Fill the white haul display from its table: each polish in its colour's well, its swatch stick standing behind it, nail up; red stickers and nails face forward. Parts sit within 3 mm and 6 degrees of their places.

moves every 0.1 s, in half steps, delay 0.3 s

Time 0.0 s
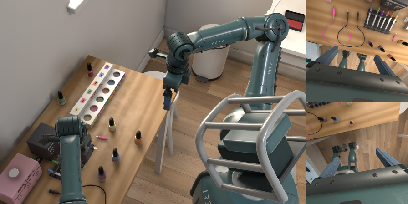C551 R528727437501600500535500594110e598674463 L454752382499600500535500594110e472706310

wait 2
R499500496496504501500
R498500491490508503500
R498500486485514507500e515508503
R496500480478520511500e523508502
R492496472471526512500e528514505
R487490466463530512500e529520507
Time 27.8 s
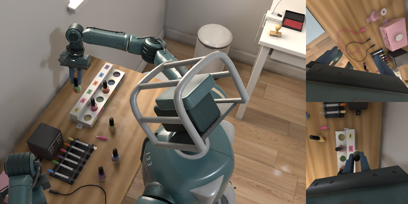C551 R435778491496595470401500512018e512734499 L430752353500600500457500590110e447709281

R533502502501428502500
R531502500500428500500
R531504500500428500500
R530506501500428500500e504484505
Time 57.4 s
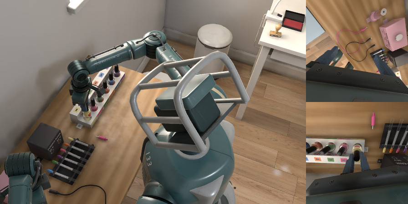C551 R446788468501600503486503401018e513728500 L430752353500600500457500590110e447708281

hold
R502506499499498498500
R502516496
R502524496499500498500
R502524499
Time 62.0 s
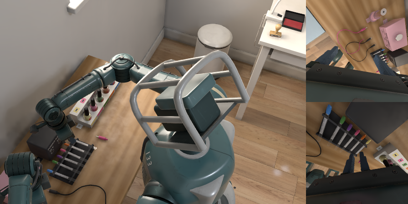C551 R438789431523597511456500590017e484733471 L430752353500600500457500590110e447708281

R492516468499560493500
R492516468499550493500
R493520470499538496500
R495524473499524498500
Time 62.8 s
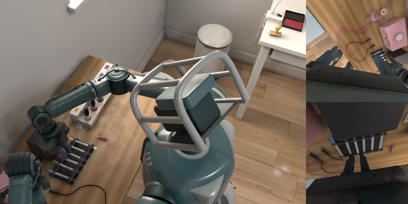C551 R435795417532594488536500593017e481740463 L430752353500600500457500590110e447708281

R500500500
hold
hold
R504508502
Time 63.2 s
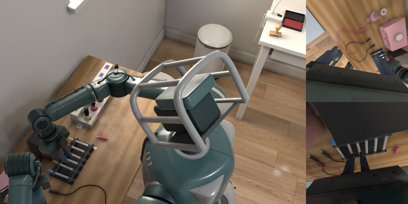C551 R435798416532594488537499593017e481742462 L430752353500600500457500590110e447708281

R508518504
R512532508499500498500
R512538508
R509534505e505510506
R504524502
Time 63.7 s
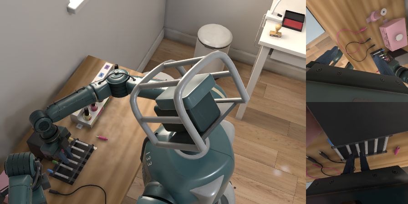C551 R436800416532594488536500593017e481743463 L430752353500600500457500590110e447708281

R500514500
hold
hold
R500500500500500500490
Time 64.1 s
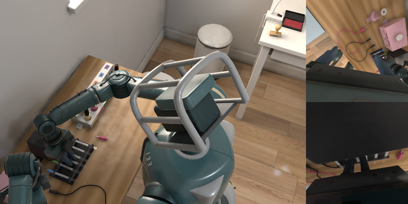C551 R438807417533594487536500593017e482745464 L430752353500600500457500590110e447708281

hold
hold
hold
hold
R500500500500500500497
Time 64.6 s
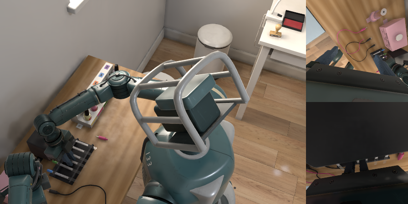C551 R438807417532594487536500593009e482746464 L430751353500600500457500590110e447708281

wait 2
R500482500
R500460500
R500426503501500504500
R501402510503500510500
R503404544508500519500
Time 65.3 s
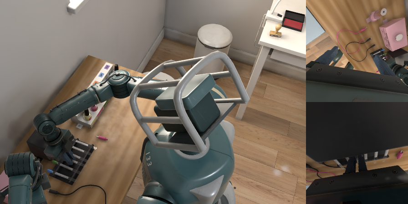C551 R438805417532594487536500593009e482745464 L430752353500600500457500590110e447708281

R508424582513500528500e545450582
R510448609515502537500e565456597
R515466621517502546500
R517474624518500547500
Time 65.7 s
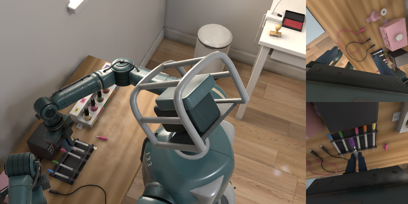C551 R438786424522597492536500593009e484737471 L430752353500600500457500590110e447708281

R519474625518500547500
R521474625520500549500
R526476624521500547500
R528478625521502547500e640496550
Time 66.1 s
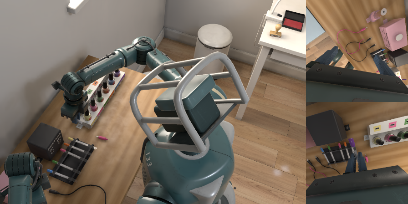C551 R441778450488599504537500593009e502730493 L430751353500600500457500590110e447709281

R529480625520502549500e650494536
R531482625521502550500
R533486624521502550500
R534486625521502550500
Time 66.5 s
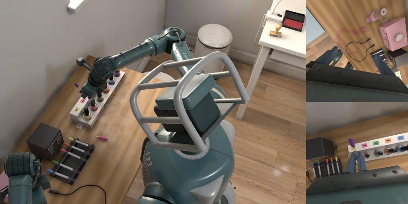C551 R447773476454587519538500593009e530729507 L430751353500600500457500590110e447708281

R533486624521500550500
R531492615520500543500
R529498606517500536500
R522510599512500527500
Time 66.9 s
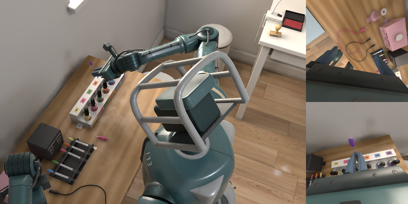C551 R454770503426560531539500592009e562728508 L430752353500600500457500590110e447708281

R517522592507500518500
R511530572503500510500
R506536547
R501532523
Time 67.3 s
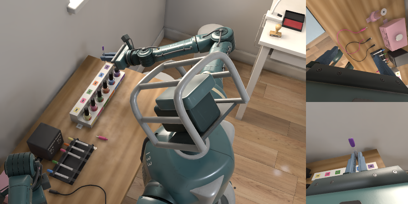C551 R460771526415537536539500592009e577724504 L430751353500600500457500590110e447708281

R499524508
R500514503
R500506500
R500502500
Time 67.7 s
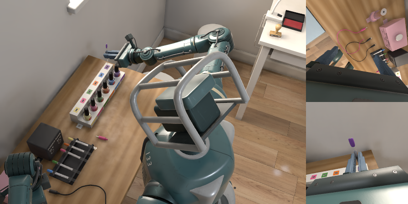C551 R461778535413534536539500592009e575726505 L430752353500600500457500590110e447708281

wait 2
R498502501
R497504500
R496508501
R496510501
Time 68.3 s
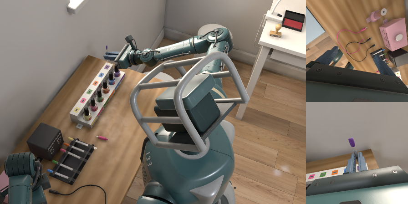C551 R461780535413534537539500592009e574726505 L430752353500600500457500590110e447708281

R497510500
R499510498
R500512500
R500512500
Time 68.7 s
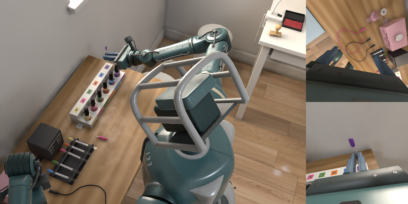C551 R460781535413534537539500592009e573727506 L430752353500600500457500590110e447708281

R500512500
R500510500
R500510500
R500512500
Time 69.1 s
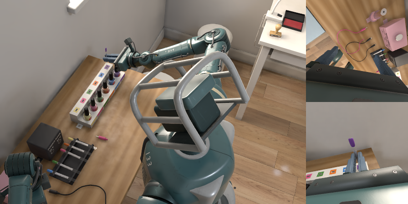C551 R460783535413534537539500592009e572727506 L430752353500600500457500590110e447708281

R500512500
R500512500
R500510500
hold
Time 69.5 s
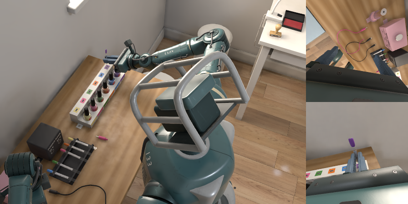C551 R460786535414534537539500592009e571728506 L430752353500600500457500590110e447708281

hold
R500500500500500500512
hold
hold
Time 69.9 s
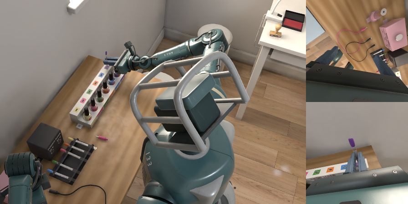C551 R460788535413534537539500592009e570729506 L430752353500600500457500590110e447708281

hold
hold
hold
R513494494500500500506
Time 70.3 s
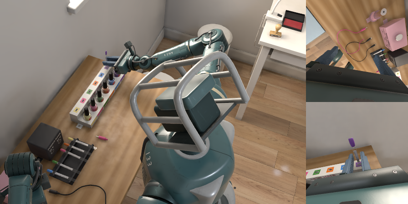C551 R460788535413534537539500592021e570729506 L430752353500600500457500590110e447708281

R531486484
R554478465500500497500
R565474443498498494500
R536482421495498488500
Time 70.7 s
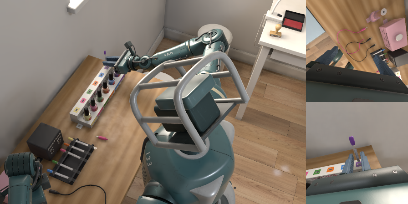C551 R461787535414534537539500592021e571728506 L430752353500600500457500590110e447708281

R496496404492500481500
R475508401488500473500
R470510405487500469500
R469510406485498466491
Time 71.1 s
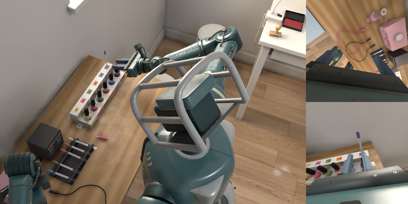C551 R471783523415539536539500592027e582722502 L430751353500600500457500590110e447708281

R465512396482498460500
R461512387481498456500
R461512381481498456500
R462512383481498456500
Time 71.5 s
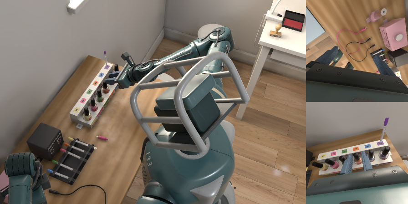C551 R465784503426559531539500592026e574726505 L430751353500600500457500590110e447708281

R462510383483498454500
R461510384483500454500e341528469
R461510381483500454500
R461510381481500456500
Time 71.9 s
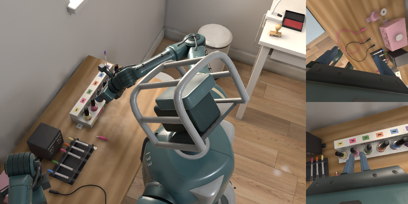C551 R457787478449583520537500593018e547738508 L430751353500600500457500590110e447708281

R461510381481498456500
R462510383481498456500
R462510383483498457500
R461512384483498457500
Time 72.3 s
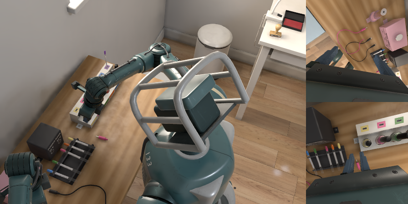C551 R448789453480598508537500593018e515743498 L430752353500600500457500590110e447708281

R461514384485500460500e414500384
R462516389487500466500
R467520405491500479500
R474526422494500490500
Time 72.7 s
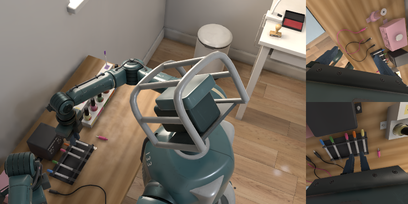C551 R440791428513599495536500593018e491746477 L430751353500600500457500590110e447708281

R481530449498500494500
R486528467
R493524485
R498518494
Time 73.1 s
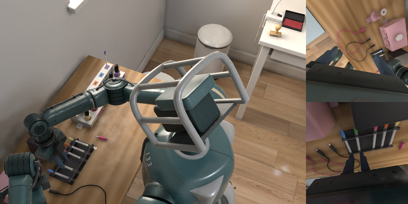C551 R433795407531594488535500594018e479746454 L430752353500600500457500590110e447708281

R499510498
hold
hold
R500502500
